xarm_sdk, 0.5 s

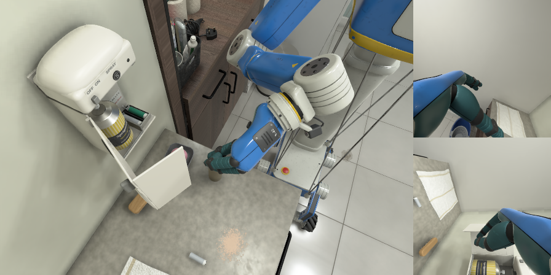R 548 -321 327, 15 -70 -70, 97 -3 23, 0, tips 15 43 124, 16 57 126, 7 43 74. L 529 120 581, 39 -76 -53, -86 -50 9, 96, tips 15 12 123, 21 -106 124, 4 -106 125. Base. Camera 712 -254 740, -42 -20 -88, -41 91 -1
right.set_servo_cartesian([548.1, -321.4, 326.7, 162.0, 42.3, 76.1])
right.set_gripper_position(0)
right.move_thumb(15.4, 42.6, 124.2)
right.move_index(16.2, 57.0, 125.7)
right.move_middle(6.7, 43.3, 74.0)
left.set_servo_cartesian([529.3, 120.2, 580.8, 169.8, -57.7, -50.9])
left.set_gripper_position(850)
left.move_thumb(15.2, 11.9, 123.1)
left.move_index(21.2, -105.6, 124.3)
left.move_middle(4.1, -106.2, 125.3)
base.move(0.0, 0.0, 0.0)

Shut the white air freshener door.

right.set_servo_cartesian([629.8, -333.3, 337.1, 157.9, 47.7, 70.9])
right.move_thumb(15.4, 48.2, 122.5)
right.move_index(17.1, 48.8, 123.6)
right.move_middle(6.2, 43.3, 71.6)
left.set_servo_cartesian([530.1, 121.2, 580.4, 169.8, -57.8, -50.9])
